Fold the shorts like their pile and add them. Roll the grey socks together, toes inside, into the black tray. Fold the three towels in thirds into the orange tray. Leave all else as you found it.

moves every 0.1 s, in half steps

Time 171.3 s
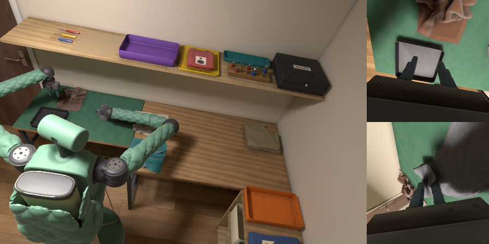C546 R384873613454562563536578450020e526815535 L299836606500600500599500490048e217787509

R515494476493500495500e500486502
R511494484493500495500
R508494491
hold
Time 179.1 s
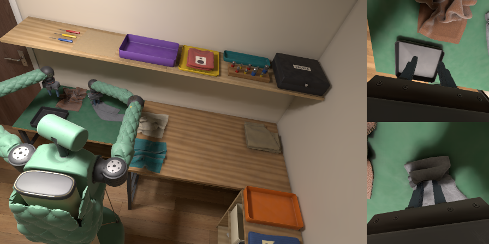C546 R366880637500600499581500559022e459791559 L299836606500600500599500490048e217787509

R475498534e432534506
R480496529
R486500518
R492496511
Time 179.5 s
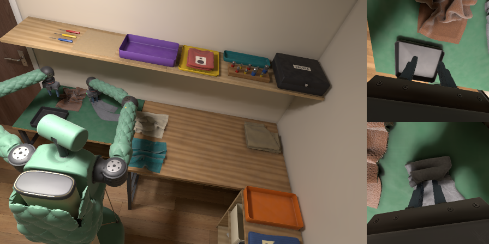C546 R360880645500600499581500559022e450794559 L299837606500600500599500490048e217787509

R497496504
hold
hold
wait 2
R500492498500504500538
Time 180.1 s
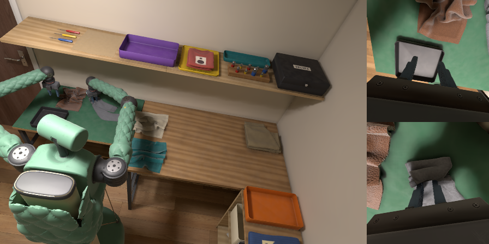C546 R360880646500600500581500559022e449795559 L299836606500600500599500490048e217787509

R500486498500510500500
R500478500502518500500
R500470500502526500500
R500464500500532500500
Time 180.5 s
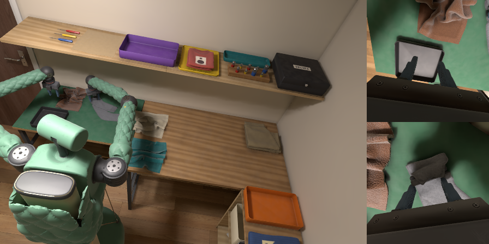C546 R359876646500600500588500548060e449793559 L299837606500600500599500490048e217787509

R500464500500536500500e469496500
R500468500500536500500e472498499
R502472498500536500500e474498499
R503478496500538502500
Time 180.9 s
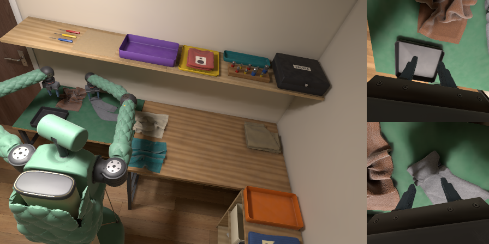C546 R359870647500600500597500522060e449788559 L299837606500600500599500490048e217787509

R503478496500538502500
R503482494500538500500
R503482494500536500500
R503482494500538500500
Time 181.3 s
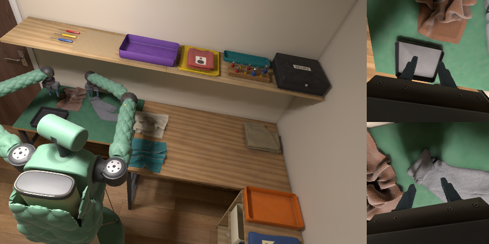C546 R359866646500600500600500494060e450786559 L299836606500600500599500490048e217787509

R505484495500538500500e480502498
R505486493500536500500e480498498
R507484493500538500500
R508484491500536500500
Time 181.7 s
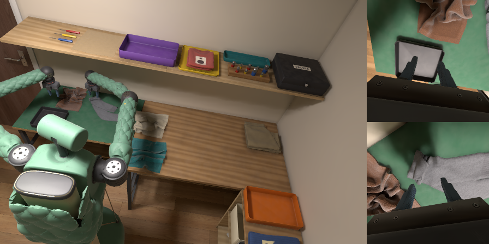C546 R360864645500600500594500466060e451782559 L299836606500600500599500490048e217787509

R508488491500536500500
R508490491500536500500
R508490489500538500500
R508490487500538500500e488500500
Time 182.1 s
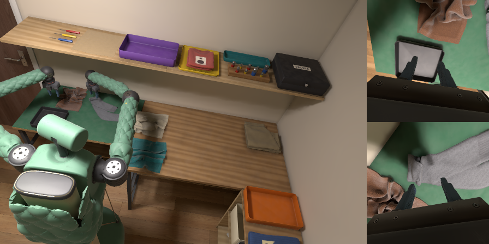C546 R361862644500600500581500441060e453780558 L299837606500600500599500490048e217787509

R507492487500536500500
R508492489502532500500
R508496487500530500500
R508496491500522500500
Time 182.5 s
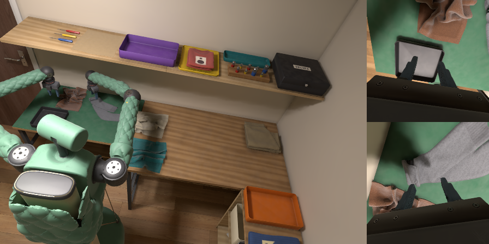C546 R363861642500600500563500423060e455777558 L299836606500600500599500490048e217787509

R505496495500512500500
hold
hold
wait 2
R503496496
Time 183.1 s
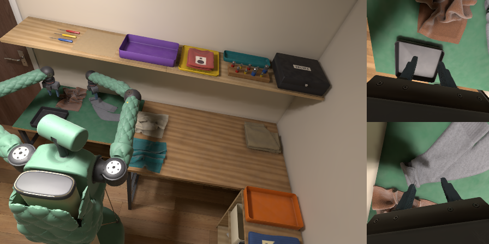C546 R363861641500600500559500419060e456777558 L299836606500600500599500490048e217787509

hold
hold
hold
R513496494500498502492
R526498491500494502500
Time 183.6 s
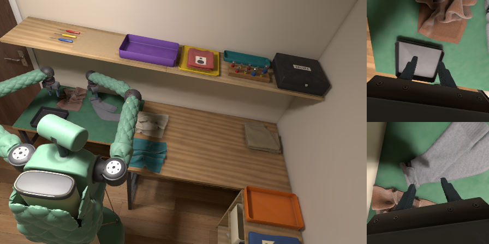C546 R363861641500600500559500420060e457777558 L299836606500600500599500490048e217787509

R548498485502486500500e531510500
R565498480502478500492e547504497
R577498478502472502500e562504493
R580500476502470502496e567512492
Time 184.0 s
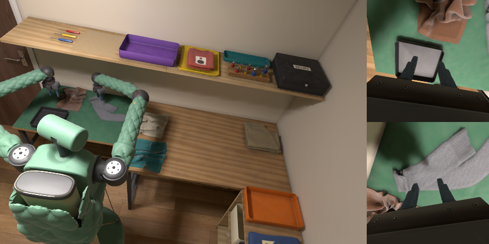C546 R375862638499600501569501428044e472774556 L299836606500600500599500490048e217787509

R578504476500470502500e563518491
R572508477500470502500e555514490
R565508480502468502500e550520491
R558510482502470500500e542522492
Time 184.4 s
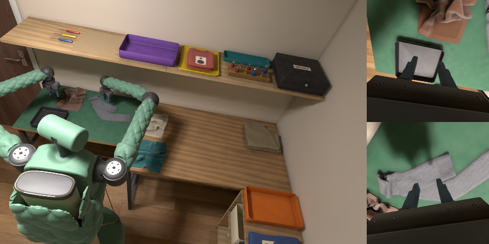C546 R392863633497600502585503448040e488775552 L299836606500600500599500490048e217787509

R554518482500474500500e534526494
R548526485500478500500e527530495
R543544488500482500500e521540498
R535556488500486500500e512542500
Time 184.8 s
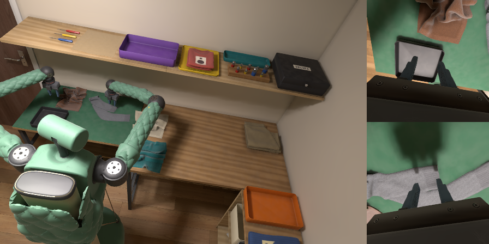C546 R402870630497600501593504464040e497778550 L299836606500600500599500490048e217787509

R524552492500490500500e501542504
R511538496500494500500e491532506
R505524497e486526508
R501514496
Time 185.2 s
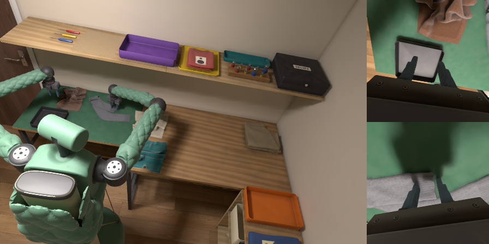C546 R406880629497600501595504469040e499783550 L299837606500600500599500490048e217787509

R500506498
R502502498
hold
hold
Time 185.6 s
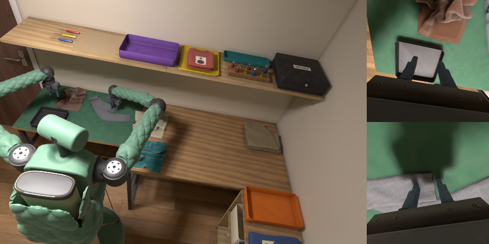C546 R406881629496600501595504469040e499784550 L299836606500600500599500490048e217787509

R496500499501498504493
R492498500503500507500
R489500502502500509500
R489500502502500509493
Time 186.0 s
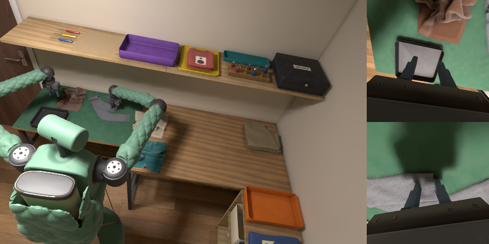C546 R404881629493600502595508469034e500785549 L299836606500600500599500490048e217787509

R494500501503500507500
R498500500502500502493
hold
R500500500502500502493
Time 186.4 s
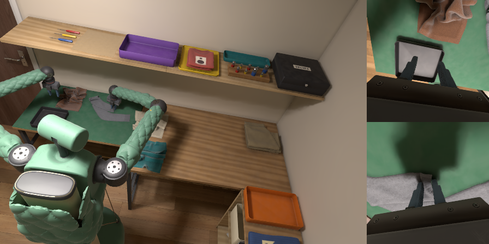C546 R403881630491600503595510469021e500786549 L299837606500600500599500490048e217787509

hold
R502500498500500500494
hold
R502500498500500500497
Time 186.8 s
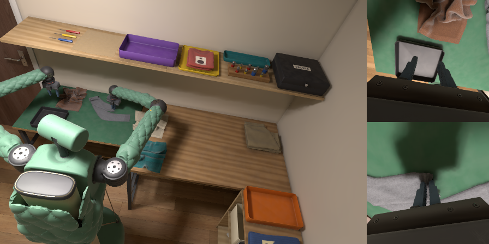C546 R403881630490599503595510469008e500786549 L299836606500600500599500490048e217787509

hold
R503500496500500500497
hold
hold
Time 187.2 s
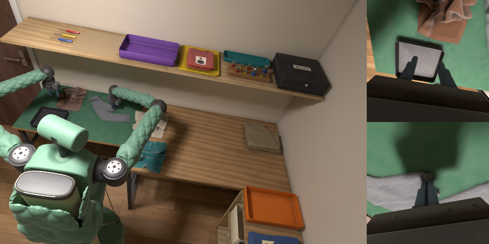C546 R403881630490599503595510469004e501786549 L299836606500600500599500490048e217787509

R505494495502500502504
R505488493501498504500
R508474491502498509500
R508464487504498513500
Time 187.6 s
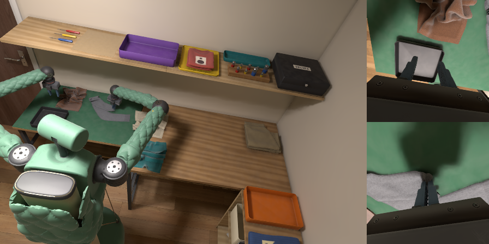C546 R404878629485599505594515470004e504786548 L299837606500600500599500490048e217787509

R515460485505496515500e536504484
R520464479505494517500e543504479
R525470474503492515500e545514478
R532476471501490514500e547522476
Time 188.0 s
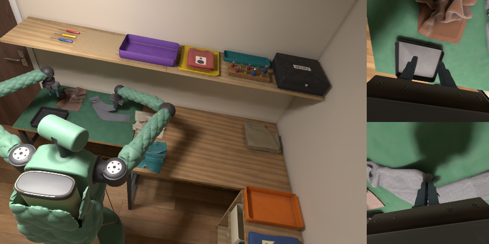C546 R408871624474596507593527476004e516785542 L299836606500600500599500490048e217787509

R541480467502488513500e550518473
R545482464504486513500
R546486462502486513500
R549490464502488513500
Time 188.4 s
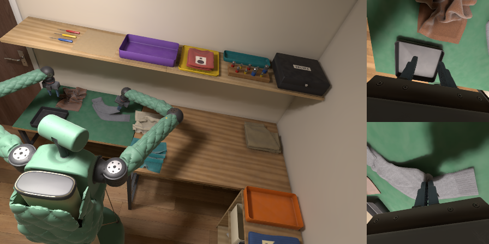C546 R418868617465593505592536486004e529787534 L299836606500600500599500490048e217787509

R549494468502488511500
R546498472500486508500e538522471
R543508476499486506500e526522479
R541520477500486502500e517526487
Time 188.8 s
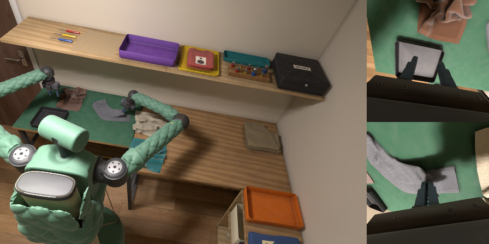C546 R428870611459591502591541495004e540791526 L299837606500600500599500490048e217788509

R536530480500486500500e512530492
R533530486500486500500e509526498 Le510498514
R525526488500490500500
R514516492
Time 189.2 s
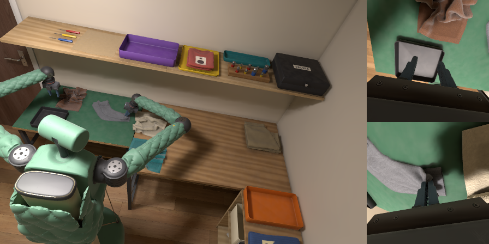C546 R434876609459591499591541502004e544795522 L299837606500600500599500490048e217788509

R507502497500498500500
hold
hold
hold
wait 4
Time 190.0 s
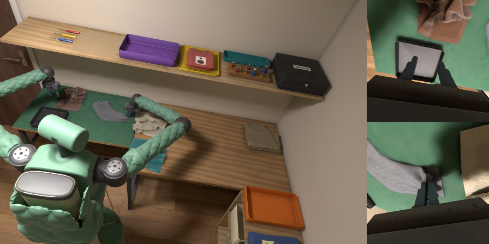C546 R434876609459591498591541503004e544796522 L299836606500600500599500490048e217787509

L512496502500502500495
L527498509500506500500
L550502517500512500500
L571506525500516500500
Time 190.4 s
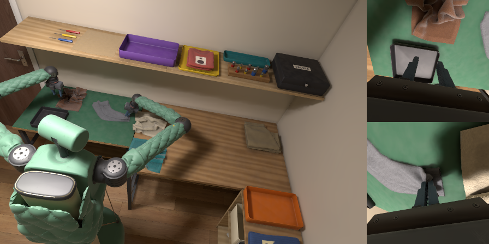C546 R434876609459591498591541503004e544796522 L306837609500600500599500484043e220787514

L587510533500520500500
L593512538500524500500
L593514536500526500500e569502576
L591518533500524500500e573502575
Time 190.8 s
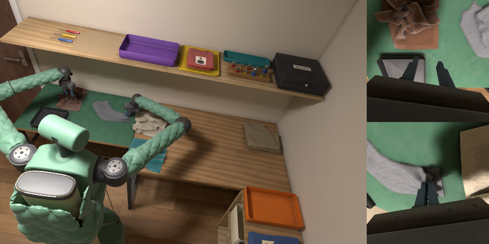C546 R434876609459591498591541503004e544795522 L326841618500600499594500466043e232788528

L589522533502524500500e574508571
L584524532502524500500e575516567
L584524532500524500500e576518563
L580526529500524498500e573518556
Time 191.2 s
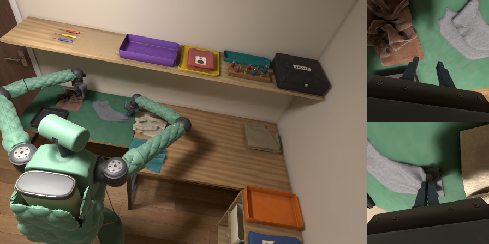C546 R434876609459591498591541503004e544795522 L344847625500600499586500450043e247789541

L576530529502524498500e572520552
L574530528502524500500e574522551
L572530526502524500500e576520549
L571534523500524500500
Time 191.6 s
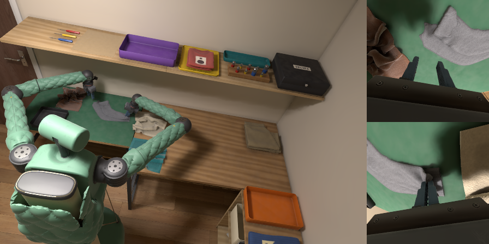C546 R434876609459591498591541503004e544795522 L360854632500600500576500435043e260792551

L569538525500520500500
L569544525502518500500
L569548523504516501500
L567552523502516500500e579532533
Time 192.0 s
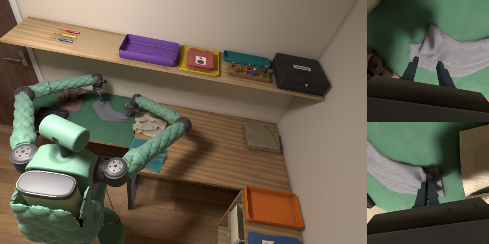C546 R434876609459591498591541503004e544795522 L374863637499600500568501426043e275797558

L557556519502516500500e572530528
L538550513502514500500
L519544506502510500500
L506534501
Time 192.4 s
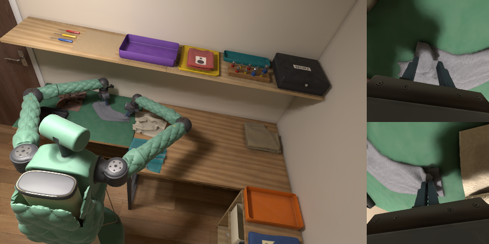C546 R434876609459591498591541503004e544795522 L384876640498600501559502419043e285802562

L498526500
L498520498
L498512498
L498504498
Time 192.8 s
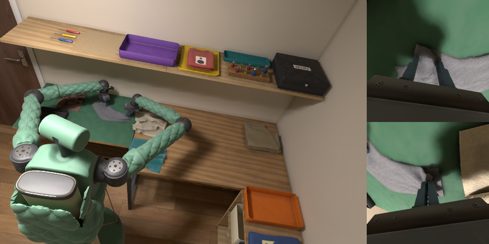C546 R434876609459591498591541503004e544795522 L384881640499600501559502419043e285805562

L498500498
hold
hold
L496500501500500500493
L491500506502500500500
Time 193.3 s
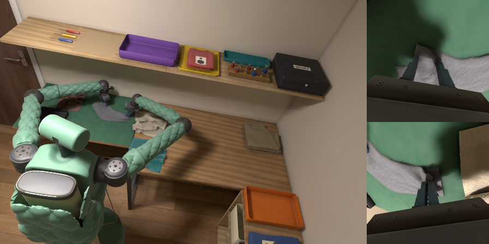C546 R434876609459591498591541503004e544795522 L383881641498600502559502419043e285805562

L490500508
L490500508502500500493
L493498505502500502493
L493498503500500500493
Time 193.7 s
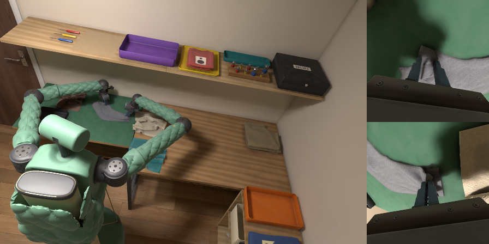C546 R434876609459591498591541503004e544795522 L382881642498600503559504419026e285805562

L496500499500500500493
L496500497500500500493
L498498498500500500493
L498500498500500500493
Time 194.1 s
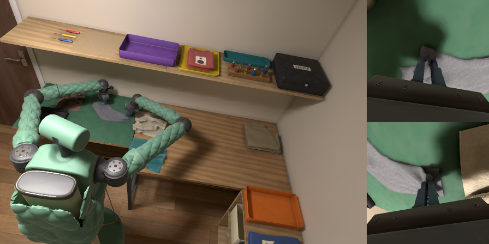C546 R434876609459591498591541503004e544795522 L382881643498600503559503419012e285805562

L498500498500500500494
L498500498500500500496
L498500498500500500497
L498500498500500500497
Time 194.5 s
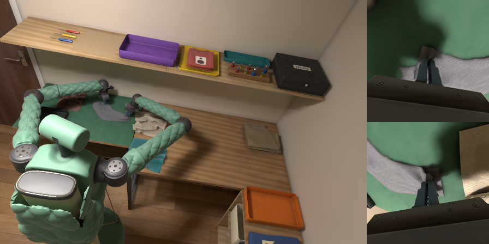C546 R434876609459591498591541503004e544795522 L382881643498600503559504419004e285805562

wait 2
L498498498
R500492498 L496494497498500498497
R501484496 L494488499494500497500
R503472496 L489476502491500494500
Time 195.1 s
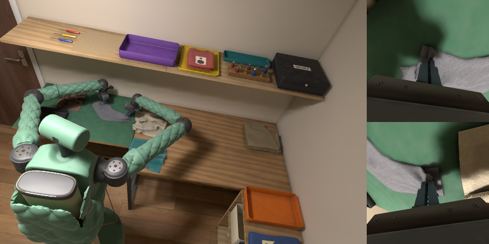C546 R435875609459591498591541503004e544795522 L381880643499600501559502419003e285805562

R505464495 L485462503490500490504e507500503
R503456493 L481454503486500487500e502496500
R500452490 L480450498484500487500
R496450487 L476452496484500489500
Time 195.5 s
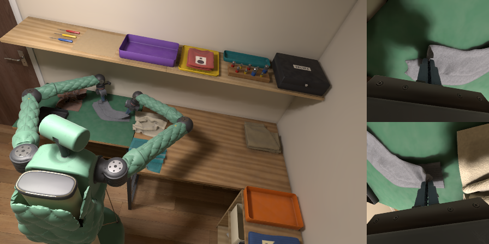C546 R436867608459591499591541503004e546791520 L378871643507599491558489420003e282803561

R493452482e498484502 L473450493484500489500
R488454477e495480503 L470452484487500492500
R484452475 L468452476489500492500
R482456468 L464452465489500492500
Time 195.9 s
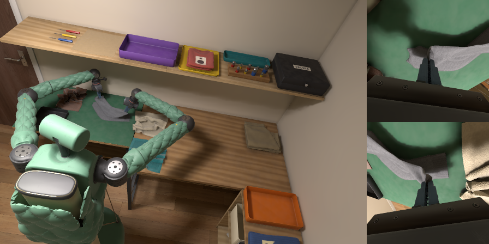C546 R434858604459591499591541503004e548786518 L373862641513598483557478421003e276801559

R482458468 L463452458491500494500
R480468466 L464456453491500494500e466496484
R480472464 L465460449489500494500e466494484
R482478464 L468468451491500494500
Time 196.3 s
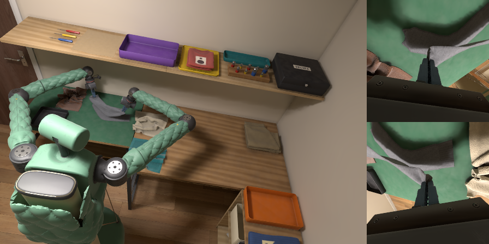C546 R430850596459591499591541503004e549782516 L364852631518595475556469423003e265799553

R483480462 L471474450491500494500
R481482458 L471476448491500494500
R480486456e498492502 L473480446493500495500
R482488456e498494502 L477484447495500495500
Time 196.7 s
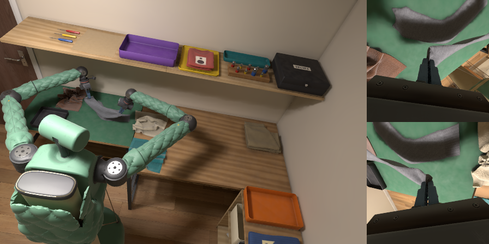C546 R426847588459591499591541503004e550780515 L358848620522593470555463425003e255799547

R485490463 L481486452494500497500
R489496471 L486490465
R493498482 L494494478
R498498491 L498496489498500498500
